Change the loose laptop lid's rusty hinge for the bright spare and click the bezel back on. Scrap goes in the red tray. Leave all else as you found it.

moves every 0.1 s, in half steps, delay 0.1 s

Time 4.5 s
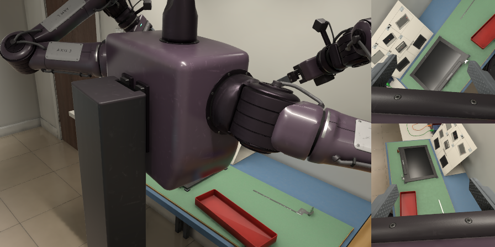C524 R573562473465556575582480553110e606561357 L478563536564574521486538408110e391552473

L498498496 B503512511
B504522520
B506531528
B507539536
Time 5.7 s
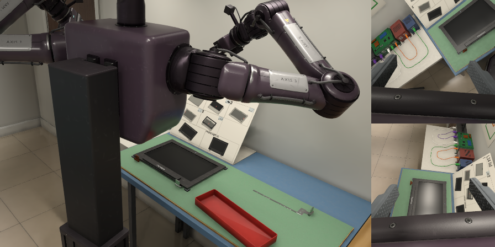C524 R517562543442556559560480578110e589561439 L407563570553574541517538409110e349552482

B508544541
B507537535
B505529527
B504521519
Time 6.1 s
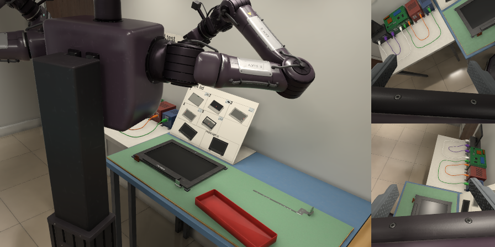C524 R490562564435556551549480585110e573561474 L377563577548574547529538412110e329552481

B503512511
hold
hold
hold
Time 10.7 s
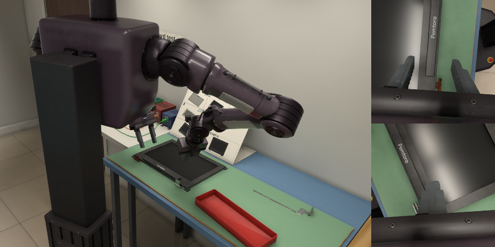C524 R503670542478586546590500544000e564584453 L468669563530591470430500428057e376587577

R466548557506500502500e477556550 L548538454
R468546549504500501500 L543538457
R476540535 L534532466
R481538521502500501500 L521528473
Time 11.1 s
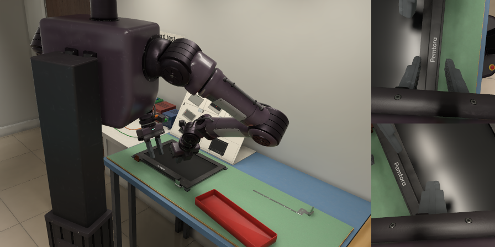C524 R497680553477584548590500544000e558595462 L478678554530591470431499428037e386593575

R483534512 L515524481
R492528504 L510526487
R498520499 L507524490
R500510497 L505514494
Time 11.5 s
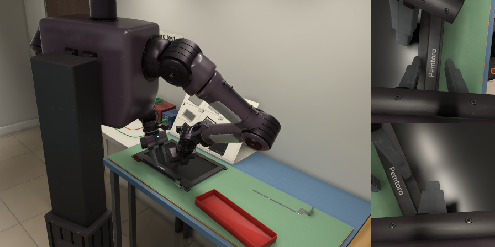C524 R495686555476584549590500544000e556599464 L481683551530591470431500428037e389596573

hold
L498498499
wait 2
R498502499
R498504499
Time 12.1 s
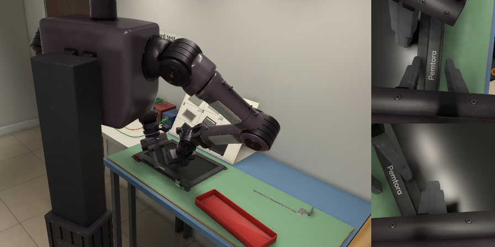C524 R495687555476584549590500544000e556599464 L481684551530591470431500428037e390596573

hold
R498500499
hold
hold
R498502499
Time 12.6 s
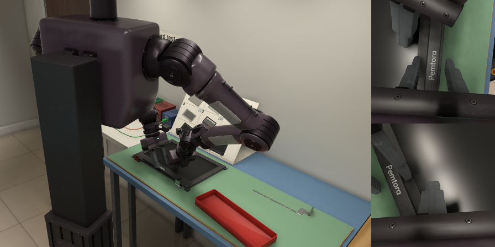C524 R495688555476584549590500544000e555599465 L481684551530591470431500428037e390596573

R498506499
hold
hold
L498504499
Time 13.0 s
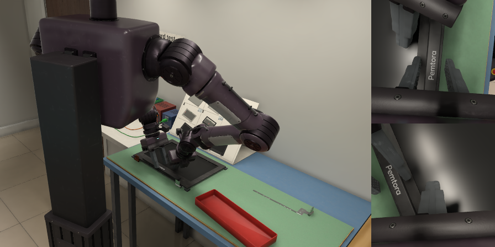C524 R495688555476584549590500544000e555599465 L481684551530591470431500428037e390596573

L498510499
L498512499
L498512499
hold
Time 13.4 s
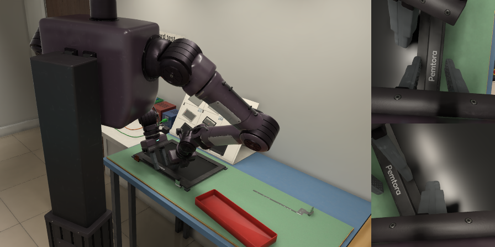C524 R495688555476584549590500544000e555599465 L481687551530591470431500428037e390597572

hold
L497500500501500498464
L497500500
L498500499500500500500
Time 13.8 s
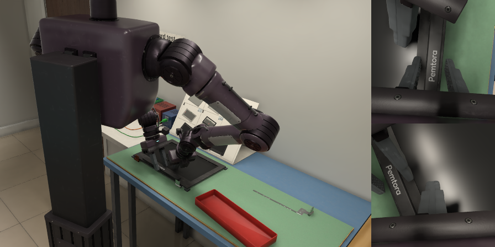C524 R495688555476584549590500544000e555599465 L481687551531591471431500428037e390597572

hold
L498498499
hold
hold
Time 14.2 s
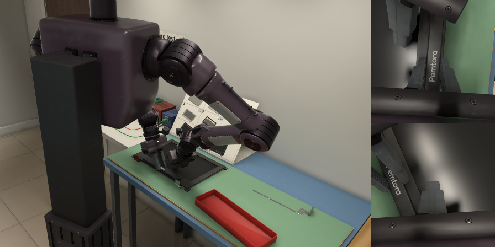C524 R495688555476584549590500544000e555599465 L481687551531591471431500428021e390597572

hold
R500506497 L498494499
R500508497 L498488499
R500510497 L498484499
R501512496 L498480499
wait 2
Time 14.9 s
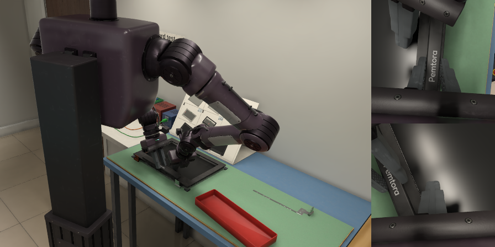C524 R495688555476584549590500544000e555599464 L481685551531591471431500428021e390597573

hold
hold
R505486494 L492478507
R507458488498500499510 L483458519
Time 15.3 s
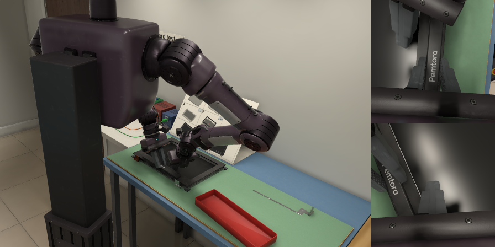C524 R495688554476584549590500544000e556599464 L481685551530591470431500428021e389596573

R494426478500498500508 L463456542500498500500
R480416457498494499524 L442462559500496500500
R459430438497488498500 L434464570
R438452430495484496500 L433464575
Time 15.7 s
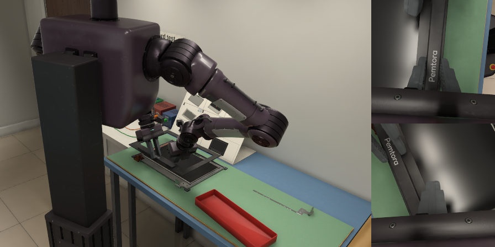C524 R494675549475584548589500546005e560593460 L473676560531591471431500427021e381591576

R417468457494480495500 L435468576500496500500
R408480495494478495500 L437472575
R412492539494480495500 L436476580500498500500
R424502570494482495500 L436478580500498500500
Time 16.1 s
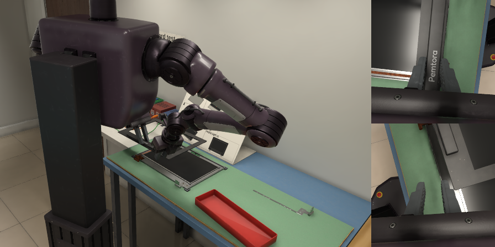C524 R478667540472587541581500558024e558596464 L459669576532591472433500426021e370583576

R431506583495482496500 L438480581500496500500
R437510583497484498500 L439482579
R439518577497488498500 L438480578502498501500
R443528567497490498500 L440482575502496501500e500466513
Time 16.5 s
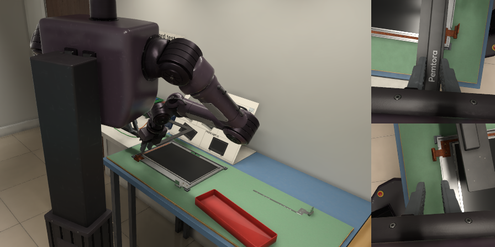C524 R462668558469589533573499568024e544606488 L445665595532590472435500424021e364577577

R459532547 L444484573e508462516
R474530528 L449484570501498498500e514454518
R489518511 L462488554500498500500e523452520
L472488539502498501500e521462516
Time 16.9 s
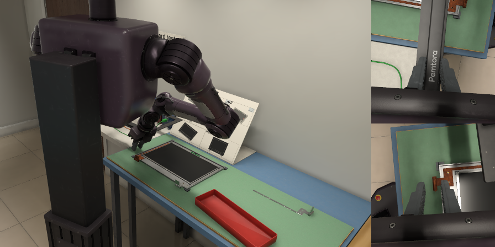C524 R451676570469590530570500572024e532609500 L430662614533590472436500423021e365565580

L484492518e513480510
L495496504
hold
R500500497
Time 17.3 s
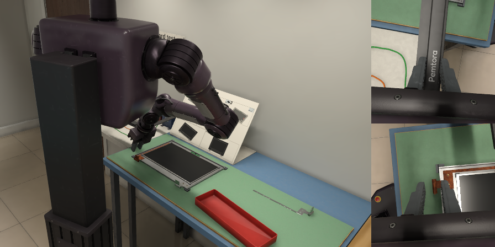C524 R451676570469590531570500572024e533609500 L427661618533590473437500422021e366562581

hold
L501498496
L502498494
R504500495 L503498492
hold
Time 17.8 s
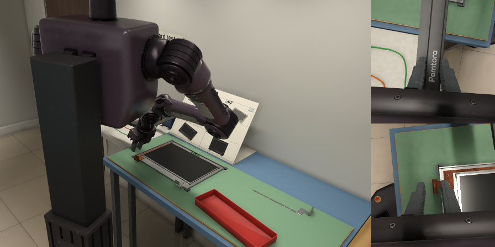C524 R452676570469590531570500572024e533609500 L428661618533590473437500423021e366562581

hold
hold
R501514498
R504528498
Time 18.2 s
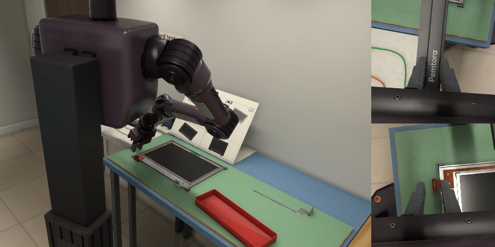C524 R452678570469590531570500572024e533609499 L428661617533590473437500423021e366562581

R502532497
R502530497500498500500
R500526497
R501522498
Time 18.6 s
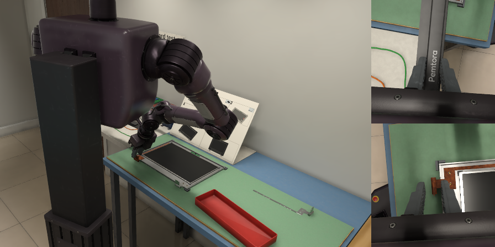C524 R452684570469590530569500572024e532610499 L428661617533590473437500423021e366562581

R502514497
hold
hold
R501498498502500501476
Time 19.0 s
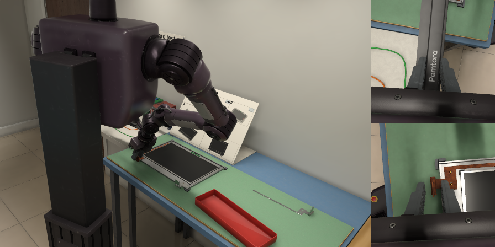C524 R452687570469590530569500572024e531610499 L428661617533590473437500423021e366562581

hold
hold
hold
hold
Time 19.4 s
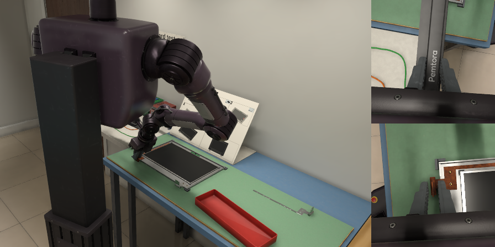C524 R452687570468590531569500572002e532610499 L428661617533590473437500423021e366562581

hold
hold
hold
R506474492500504500500
R514450485500510500500
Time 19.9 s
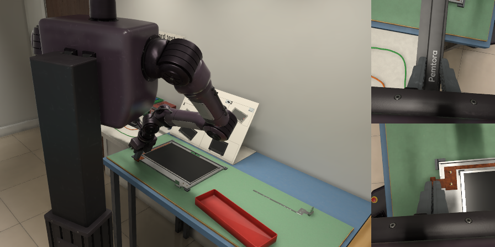C524 R452685570469590531570500571001e533610498 L428661618533590473437500423021e366562581

R531446469500520500500
R548452454500530500500
R554466448500534500500
R553480447500536500500e531498436
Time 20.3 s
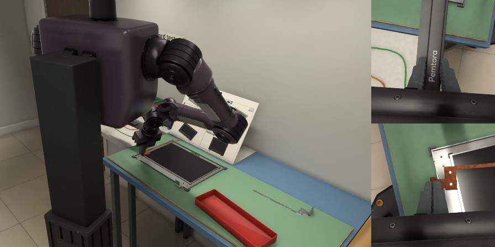C524 R462674561476590536583500556001e541608488 L428661617533590473437500423021e366562581

R553490447500538500500e529496436
R554492448500536500500e531490440
R556492447500536500500
R556492447500536500500
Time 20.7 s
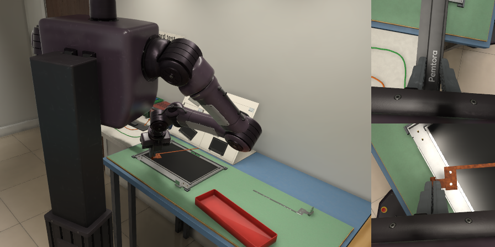C524 R472672552485590541594500533001e547607477 L428661617533590473437500422021e366562581

R554494446500536500500
R556494447501536498500
R557496443501538498500
R557498443500538500500
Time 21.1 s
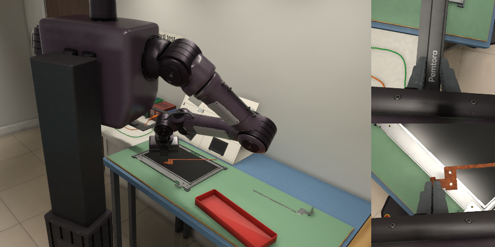C524 R485671540498590544600500505001e554601465 L428661617533590473437500422021e366562581

R557500443500536500500
R557500443501536498500
R557500443501536498500
R558502441500536500500
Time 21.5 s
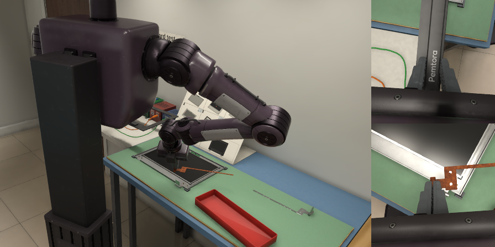C524 R499671526512590542596500473001e562588455 L428661617533590473437500423021e366563581

R559504439500538500500
R559504439501538498500
R559504439501536498500
R557504438500536500500
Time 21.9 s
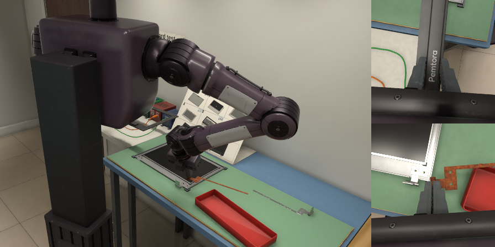C524 R513672513523590537585500447001e565581450 L428661617533590473437500423021e366563581

R555504438500536500500
R551504443500534497500
R540504455500526497500
R527502468500518500500
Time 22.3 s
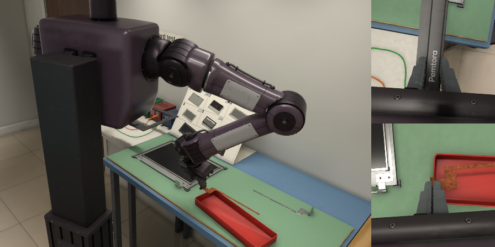C524 R524673501532590530569500428001e565575444 L428661617533591473437500423021e366563581

R513500483500510500500
hold
hold
hold
hold
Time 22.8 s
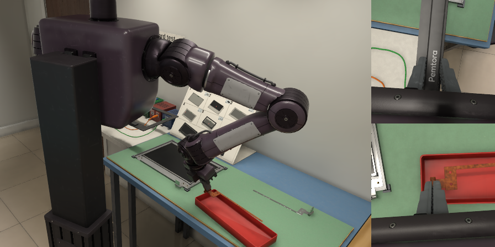C524 R526673500533590528566500425001e565573442 L428661617533591473437500423021e366563581

R497498498
R495498496
hold
hold
R497500498
